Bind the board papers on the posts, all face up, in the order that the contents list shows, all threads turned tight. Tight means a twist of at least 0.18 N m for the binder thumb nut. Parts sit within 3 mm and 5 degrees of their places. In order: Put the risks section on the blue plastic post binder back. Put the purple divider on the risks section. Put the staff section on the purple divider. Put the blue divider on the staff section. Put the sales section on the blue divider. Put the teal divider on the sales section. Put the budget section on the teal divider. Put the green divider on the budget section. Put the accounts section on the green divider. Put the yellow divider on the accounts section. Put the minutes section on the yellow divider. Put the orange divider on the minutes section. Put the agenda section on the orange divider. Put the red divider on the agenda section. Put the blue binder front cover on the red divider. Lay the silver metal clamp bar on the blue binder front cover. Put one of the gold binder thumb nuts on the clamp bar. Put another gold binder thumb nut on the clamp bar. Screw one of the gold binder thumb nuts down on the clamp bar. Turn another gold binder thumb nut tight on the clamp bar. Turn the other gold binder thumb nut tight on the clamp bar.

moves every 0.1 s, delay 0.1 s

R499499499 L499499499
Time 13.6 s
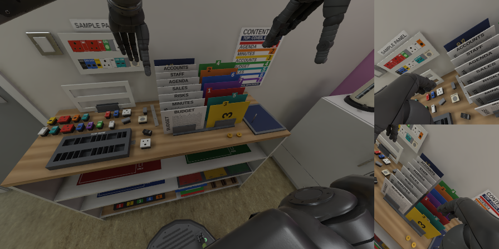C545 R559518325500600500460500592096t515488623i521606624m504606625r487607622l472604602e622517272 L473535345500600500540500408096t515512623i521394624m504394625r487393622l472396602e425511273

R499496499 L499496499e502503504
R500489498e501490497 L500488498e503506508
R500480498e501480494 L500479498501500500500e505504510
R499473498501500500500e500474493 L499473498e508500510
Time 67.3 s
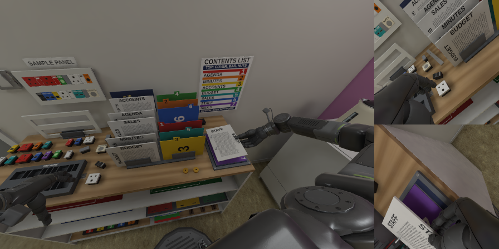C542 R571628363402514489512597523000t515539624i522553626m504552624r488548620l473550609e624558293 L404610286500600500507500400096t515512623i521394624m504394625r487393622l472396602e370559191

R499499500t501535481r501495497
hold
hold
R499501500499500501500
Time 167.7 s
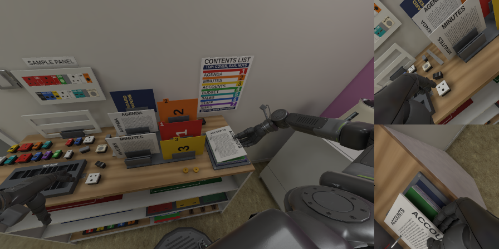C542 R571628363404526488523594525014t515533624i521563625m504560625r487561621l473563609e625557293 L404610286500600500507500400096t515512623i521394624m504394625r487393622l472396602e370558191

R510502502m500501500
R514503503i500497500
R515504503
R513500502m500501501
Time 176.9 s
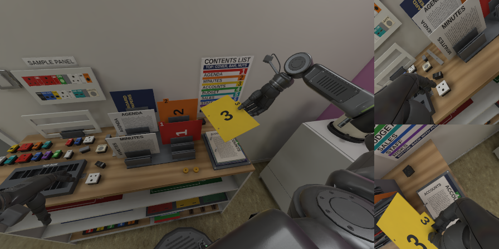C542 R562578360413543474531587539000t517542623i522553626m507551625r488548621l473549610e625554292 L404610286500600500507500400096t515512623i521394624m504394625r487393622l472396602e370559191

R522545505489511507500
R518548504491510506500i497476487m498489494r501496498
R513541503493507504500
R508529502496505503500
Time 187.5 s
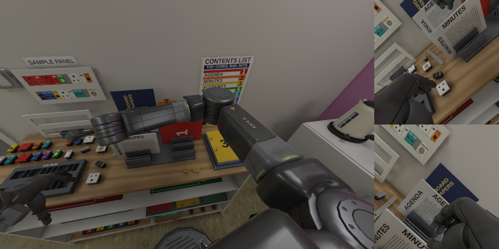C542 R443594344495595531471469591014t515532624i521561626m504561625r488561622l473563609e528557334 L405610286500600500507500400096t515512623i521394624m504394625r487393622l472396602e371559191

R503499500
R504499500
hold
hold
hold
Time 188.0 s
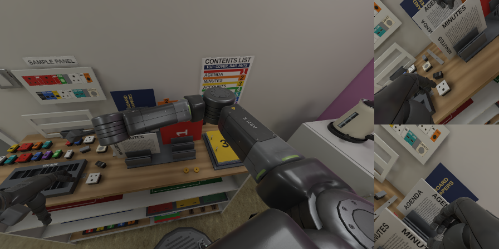C542 R444594344495595530471469591014t515532624i521561626m504561625r488561622l473563609e528557334 L405610286500600500507500400096t515512623i521394624m504394625r487393622l472396602e371559191

R501502499
R501506499
R502511500
R502515500
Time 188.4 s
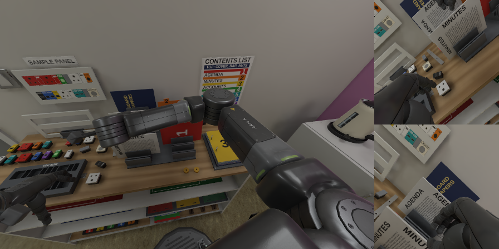C542 R444595344495595530471469591014t515532624i521561626m504561625r488561622l473563609e528558334 L405610286500600500507500400096t515512623i521394624m504394625r487393622l472396602e371559191

R502517500
R501517499t500502500i500496499m500498500r500497500l500497500
R501513500t500504500i500494499m500496500r500495500l500495500
R501507500t500504500i500495500m500496500r500495500l500495500
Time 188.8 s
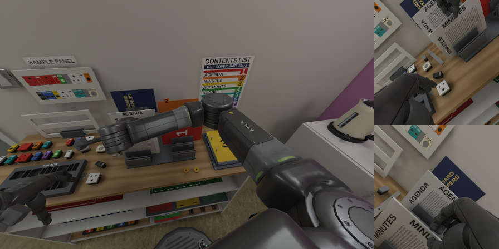C542 R444602344495595530471470591011t515533624i521558625m504560625r488559622l473561609e528561334 L405610286500600500507500400096t515512623i521394624m504394625r487393622l472396602e371559191

R501503500t500504500i500496500m500495500r500495500l500494500
Rt500504500i500496500m500495500r500495500l500494500
Rt500499500i500499500m500495500r500496500
Rt500501500i500499500m499500500r500496500l500497500
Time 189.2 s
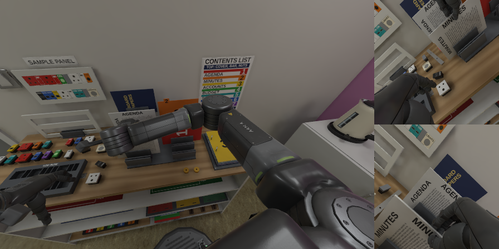C542 R444604344495595530471469591002t515537624i521555626m504554625r488553622l473554610e528563334 L405610286500600500507500400096t515512623i521394624m504394625r487393622l472396602e371559191

Rt501515494i499491496m500498498l500498500
Rt503530487i498484493m501494496
Rt505537479i498479489m501491495r501493497
R501497500t505535480r501492496
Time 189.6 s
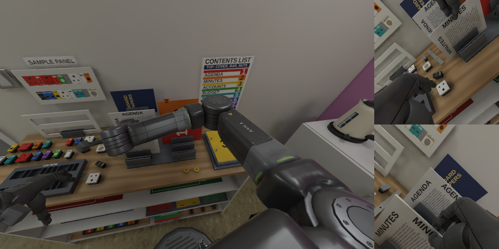C542 R444604344495595530471470591000t515540623i519554625m504553624r488551623l473552610e528563334 L405610286500600500507500400096t515512623i521394624m504394625r487393622l472396602e371559191

R501494500t505534481i500478489m500491495l500499500
R501489500499500500500
R502483500496500499500e500489501
R502476501492500499500e501485501
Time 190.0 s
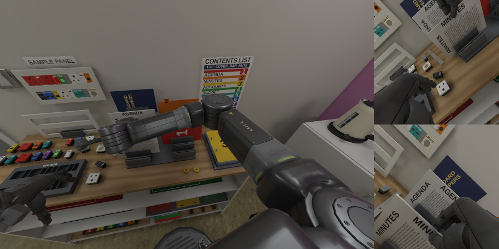C542 R444602344495596529470471591000t515541623i520554625m503553624r487551622l473551610e528562334 L405610286500600500507500400096t515512623i521394624m504394625r487393622l472396602e371559191

R502469501489501498500e501482501
R505464502487502499500
R512463503487503501500
R525465506486506504500
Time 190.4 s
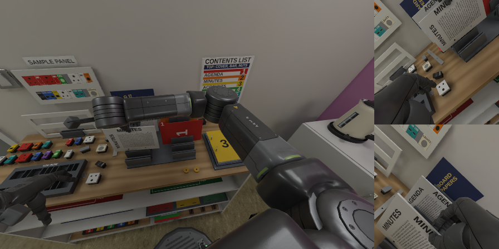C542 R445590344497599514472486595000t516540623i520554625m503552623r488548621l473551610e529556335 L405610286500600500507500400096t515512623i521394624m504394625r487393622l472396602e371559191

R538470508486510507500
R549477509486513509500e544500508
R556482510485515511500t503534481i499477489m501493497r501496498e554496506
R560485511484516511500e563496503
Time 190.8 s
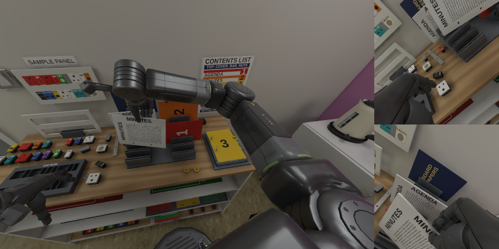C542 R460579346487599496486502599000t516540623i520554625m503551623r488548621l473551610e542554337 L405610286500600500507500400096t515512623i521394624m504394625r487393622l472396602e371559191

R560485510483516512500e563499498
R561487510483516511500
R560486510483516511500
R560488510483516512500
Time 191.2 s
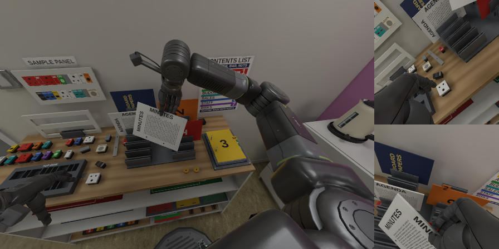C542 R482573350468592479506524597000t516540623i521554626m503551624r488548621l473551610e566554337 L405610285500600500507500400096t515512623i521394624m504394625r487393622l472396602e370559191

R560488509483515512500
R560490509483515512500
R560492510483516511500
R559497509483516511500e551502468
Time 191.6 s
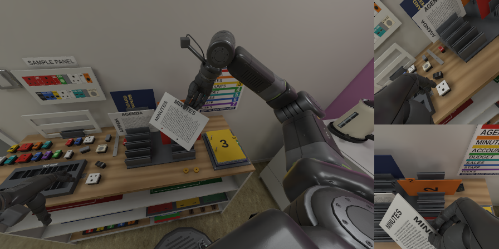C542 R506569353447579468520548585000t516540623i521554626m503551624r488548621l473551610e589558329 L405610285500600500507500400096t515512623i521394624m504394625r487393622l472396602e370559191

R559502509483515511500
R559508509483516512500
R559513508484516512500
R559516508484516511500
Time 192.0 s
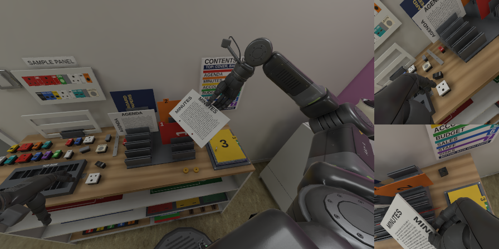C542 R528570356428560466527570566000t516540623i521554626m503551624r488548621l473551610e609559314 L405610285500600500507500400096t515512623i521394624m504394625r487393622l472396602e370559191

R559517508483515511500t502534481i498477488r500497499
R558519508483515511500
R557522508483516511500
R555526507484515511500
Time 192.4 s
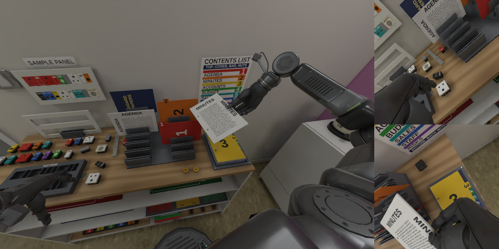C542 R551577360413540471526587541000t516540623i521554625m503551624r487548621l473551610e622556297 L404610286500600500507500400096t515512623i521394624m504394625r487393622l472396602e370559191

R549530506486514510500
R540534505489511508500
R528536504492508505500
R516535502495505503500
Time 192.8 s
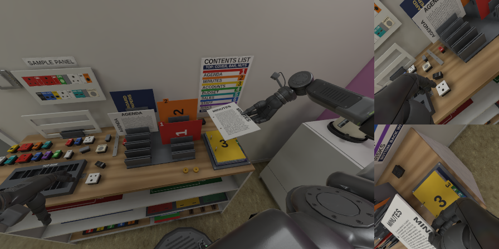C542 R570589362404523482519596521000t516540623i521554625m503551624r487548621l473551610e627551288 L404610286500600500507500400096t515512623i521394624m504394625r487393622l472396602e370559191

R506531501
R500523500
R498516500
R498508500
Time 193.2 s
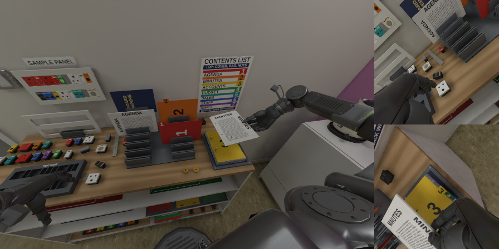C542 R573600362403521484518597517000t516540623i521554625m503551624r487548621l473551610e627552288 L404610286500600500507500400096t515512623i521394624m504394625r487393622l472396602e370559191

R498503500t501534481m502494497r501496498
hold
hold
hold
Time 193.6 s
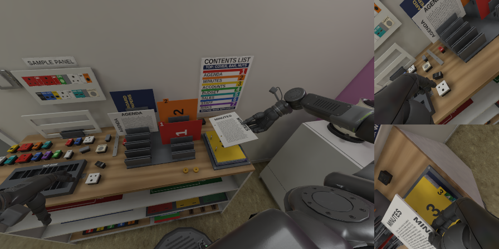C542 R573602362404521484518597517000t516540623i521554625m505551624r487548621l473551610e627552288 L404610286500600500507500400096t515512623i521394624m504394625r487393622l472396602e370559191

hold
hold
R497498501
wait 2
R498499500
hold
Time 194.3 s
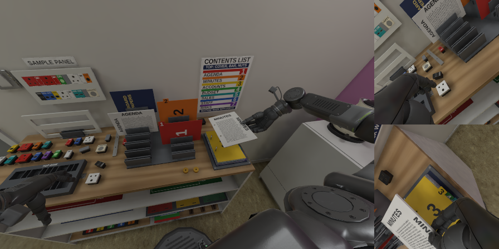C542 R572602363404521484518597517000t516540623i521554625m505551624r487548621l473551610e627552289 L404610286500600500507500400096t515512623i521394624m504394625r487393622l472396602e370559191

R499499500
R499500500
R499503500
R498508500500500499500
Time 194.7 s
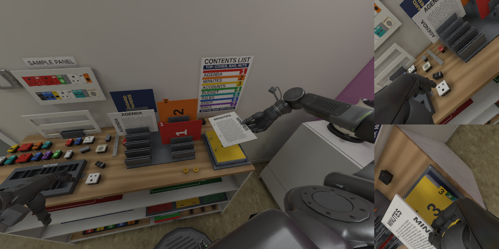C542 R572602363404521484518597517000t516540623i521554625m505551624r487548621l473551610e627552289 L404610286500600500507500400096t515512623i521394624m504394625r487393622l472396602e370559191

R496515500501500498500
R495521499502500496500
R494524499503500496500
R494522499503501496500
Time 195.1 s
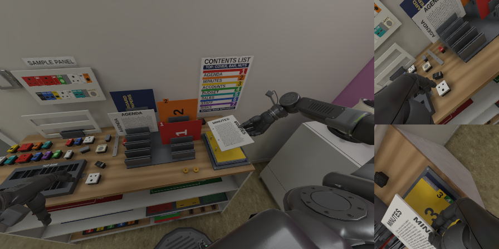C542 R571609362404525485522596519000t516540623i521554625m505551624r487548621l473551610e626553289 L404610286500600500507500400096t515512623i521394624m504394625r487393622l472396602e370559191

R495517500502501497500
R497511500501500498500
R498505500
R499501500500500499500
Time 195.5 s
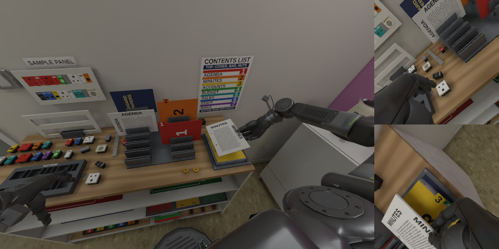C542 R570616362405529486525594522000t516540623i521554625m505551624r487548621l473551610e626554290 L404610286500600500507500400096t515512623i521394624m504394625r487393622l472396602e370559191

hold
hold
R499502500t500534481m500494497r501495498
R500505500500500501500
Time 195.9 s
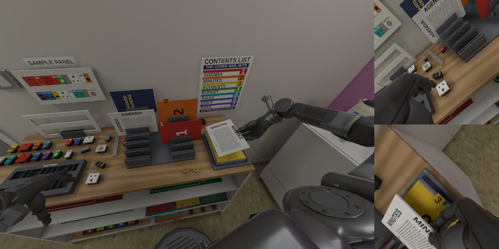C542 R569616362405529486526594521000t516540623i521554625m505551624r487548621l473551610e626554290 L404610286500600500507500400096t515512623i521394624m504394625r487393622l472396602e370559191

R500507500
R500505501
R500503501r501497498
R501502501
